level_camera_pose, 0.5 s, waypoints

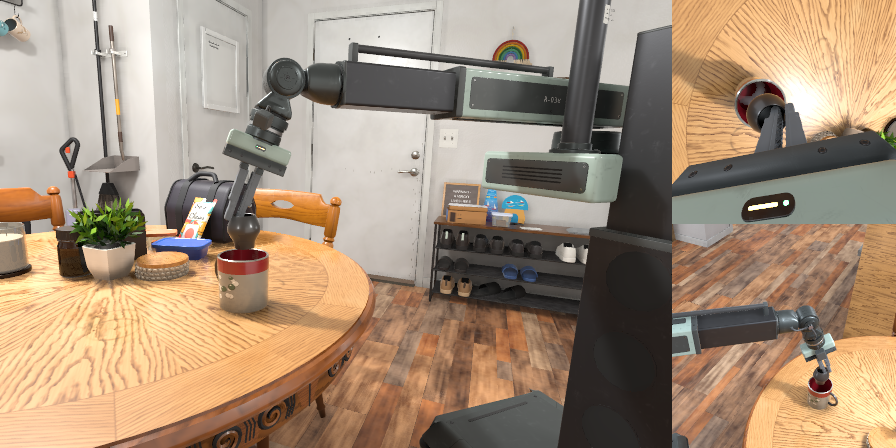R -181 125 712, -33 94 -11, -89 -35 -29, 7. Camera 300, 1 19 98, 100 -3 0
R455531428467594489411465471007

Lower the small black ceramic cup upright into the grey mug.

R455545428467594489411466471000
